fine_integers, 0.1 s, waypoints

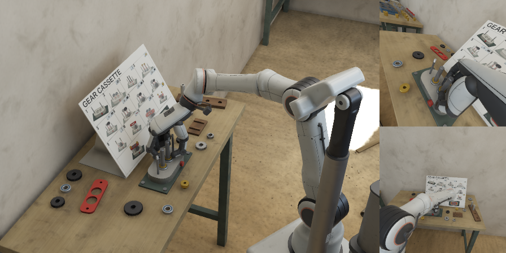R 546 238 36, -19 12 -97, 39 92 3, 7, tips 25 46 154, 25 85 157, 9 64 89, -14 60 80, -31 59 72. Base. Camera -624 947 1246, 65 -44 -62, -57 -82 -1
54584,23768,3620,-5798,-28656,-1146,737,2526,4603,15397,2515,8538,15651,929,6401,8935,-1439,6016,7988,-3095,5909,7248,0,0,0

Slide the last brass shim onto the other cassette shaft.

54573,23769,3458,-5673,-28647,-1031,0,2526,4803,15347,2566,8288,15601,931,6409,8934,-1471,6060,7955,-3038,5902,7247,-32,5,0
